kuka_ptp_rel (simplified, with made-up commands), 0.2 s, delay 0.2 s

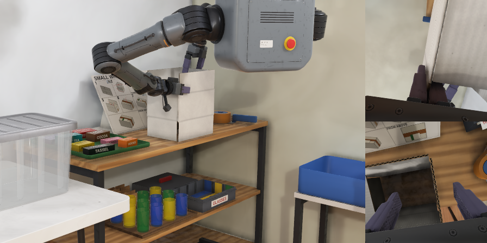R joints 99 1 -112 33 -69 21 -77, 726 -98 293, 25 12 -96, 42 -91 0, 93. L joints 60 49 -95 102 8 11 62, 539 25 227, 41 -90 -16, 91 42 1, 7. Torso joints 559. Base. Camera -1670 1112 551, 88 -43 -19, -43 -90 1

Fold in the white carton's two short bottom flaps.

R: PTP_REL {A1 0.11, A2 -1.14, A3 0.88, A4 0.82, A5 -0.25, A6 -1.12, A7 1.65}
R: GRIP(93.6)
L: PTP_REL {A1 0.05, A2 0.13, A3 -0.01, A4 0.03, A5 -0.05, A6 0.07, A7 0.01}
L: GRIP(0.0)
